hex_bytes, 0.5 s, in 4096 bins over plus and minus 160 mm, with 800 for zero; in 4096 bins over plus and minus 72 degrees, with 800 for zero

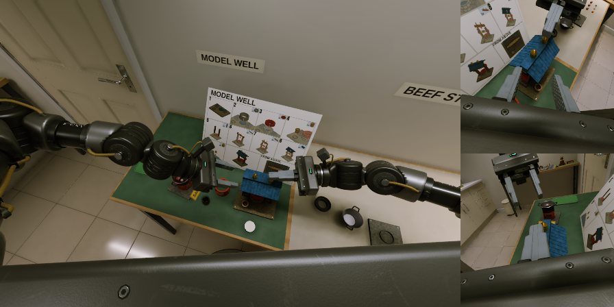R 131 512 261, -98 19 7, 7 0 100, 0. L 4 498 254, 79 60 10, 12 0 -99, 50. Base. Camera 708, 0 83 56, 100 0 0

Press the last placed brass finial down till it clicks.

6F080683F800800800FFF8008008008008008008C3800800800
